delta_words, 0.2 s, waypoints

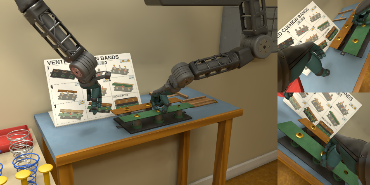R 90 449 1102, -3 100 4, -61 -5 79, 2, tips 17 34 105, 18 60 106, 6 43 74, -10 40 66. L -168 391 1001, 1 100 0, 0 0 -100, 51, tips 15 -14 125, 24 -80 125, 7 -80 125, -10 -40 66. Base. Camera 500, 0 31 95, 100 0 0

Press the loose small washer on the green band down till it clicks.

R right 2 up 7 tipaway 0 open 23t501484505i498518504m500500499r500500500 L up 1 tipaway 0 open 1t500501500i500500500m500500500r500500499 B500500500
